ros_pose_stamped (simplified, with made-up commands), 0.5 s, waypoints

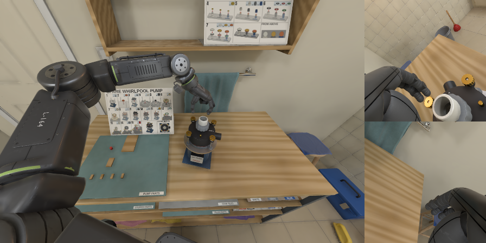R 419 -385 382, 0 0 -100, 100 0 0, 81, tips 13 -10 103, 18 89 104, 3 90 105, -11 90 102, -24 88 86. L 544 75 308, 0 1 -100, -25 97 1, 50, tips 13 -7 105, 20 -70 105, 5 -70 106, -8 -33 56, -18 -33 50. Base. Head 18 42. Camera 133 24 616, 71 23 -67, 31 -95 0
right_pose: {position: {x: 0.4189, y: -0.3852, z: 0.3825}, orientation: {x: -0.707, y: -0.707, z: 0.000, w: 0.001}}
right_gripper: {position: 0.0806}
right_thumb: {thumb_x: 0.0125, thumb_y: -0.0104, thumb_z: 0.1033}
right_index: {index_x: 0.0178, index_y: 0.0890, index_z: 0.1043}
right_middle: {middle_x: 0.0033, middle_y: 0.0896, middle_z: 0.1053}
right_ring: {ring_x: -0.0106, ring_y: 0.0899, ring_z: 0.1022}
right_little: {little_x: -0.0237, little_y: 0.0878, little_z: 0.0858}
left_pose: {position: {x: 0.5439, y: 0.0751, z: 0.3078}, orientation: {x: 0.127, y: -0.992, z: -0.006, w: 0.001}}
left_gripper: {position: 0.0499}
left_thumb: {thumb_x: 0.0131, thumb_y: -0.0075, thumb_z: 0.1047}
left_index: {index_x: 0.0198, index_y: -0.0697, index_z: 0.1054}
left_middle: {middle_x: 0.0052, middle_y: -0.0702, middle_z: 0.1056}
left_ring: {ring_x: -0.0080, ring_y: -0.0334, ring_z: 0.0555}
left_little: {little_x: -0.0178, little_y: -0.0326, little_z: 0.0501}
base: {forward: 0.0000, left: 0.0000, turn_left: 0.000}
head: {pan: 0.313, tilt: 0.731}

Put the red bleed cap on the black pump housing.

right_pose: {position: {x: 0.4190, y: -0.3844, z: 0.3827}, orientation: {x: -0.707, y: -0.707, z: 0.000, w: 0.001}}
left_pose: {position: {x: 0.5609, y: 0.2074, z: 0.2980}, orientation: {x: 0.194, y: -0.980, z: -0.051, w: -0.003}}
left_gripper: {position: 0.0292}
left_thumb: {thumb_x: 0.0131, thumb_y: -0.0190, thumb_z: 0.1047}
left_index: {index_x: 0.0198, index_y: -0.0594, index_z: 0.1055}
left_middle: {middle_x: 0.0052, middle_y: -0.0596, middle_z: 0.1056}
left_little: {little_x: -0.0176, little_y: -0.0326, little_z: 0.0502}
